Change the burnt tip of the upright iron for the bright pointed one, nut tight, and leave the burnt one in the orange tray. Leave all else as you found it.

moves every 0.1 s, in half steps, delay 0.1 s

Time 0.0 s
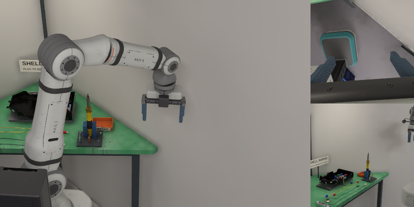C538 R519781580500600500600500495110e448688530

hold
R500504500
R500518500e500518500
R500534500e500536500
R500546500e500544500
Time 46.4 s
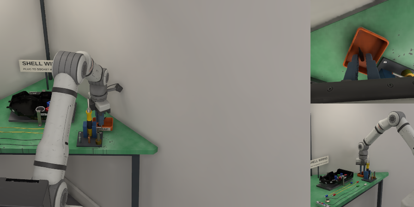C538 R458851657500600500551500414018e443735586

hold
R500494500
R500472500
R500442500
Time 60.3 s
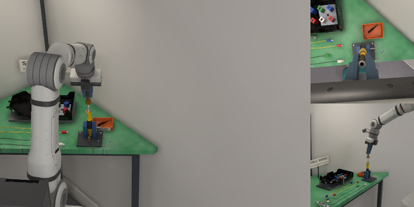C538 R450806641500597524600500501012e434709544

R500542500500500500520
R500522500
hold
hold
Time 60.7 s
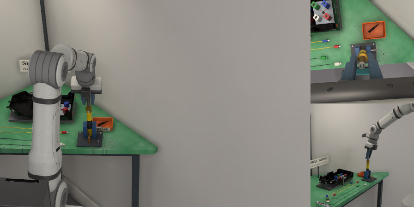C538 R450813642500597524600500501026e435710547

hold
hold
hold
hold
R500504500494478500500
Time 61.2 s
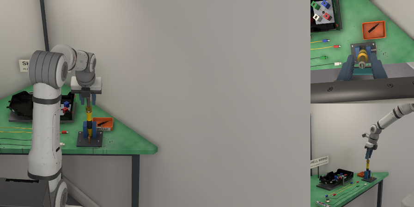C538 R450813641500597524600500501032e435710547

R498508498486454499500
R500512498480434494500
R500512496479418490500
R500512496481408488500
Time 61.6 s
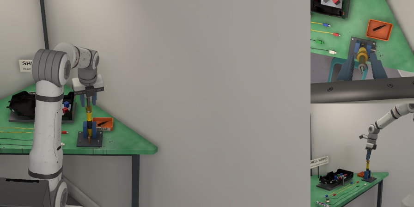C538 R450815641496599512593499538032e436712552

R502512496485406489500
R502512498493406491500
R500514500496410496500
R500510500498424498500
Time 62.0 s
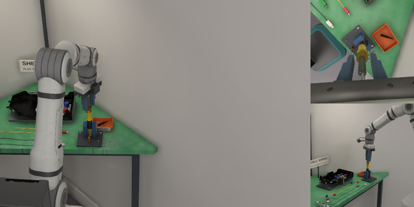C538 R450818640499600501546499589032e436715559

R500508500500444498500
R500504498500470498500
hold
hold
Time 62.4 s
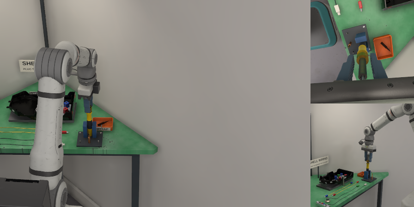C538 R450819640500600500513500599032e436716560

R500498500500504500468
R500498500500516500500
R500500500502556500500
R500500500500596500500
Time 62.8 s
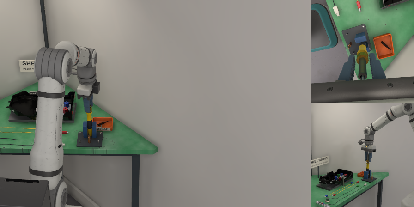C538 R450819640500600500524500597024e436715560

R500500500500616502500
R500500500500620500500
R500500500500620500500
R500500500500620502500
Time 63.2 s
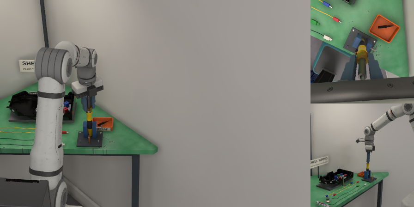C538 R450819640500600501589499547022e436715560

R502500500500622500500
R502500500500622500500
R502500500500620502500
R502500500500620502500
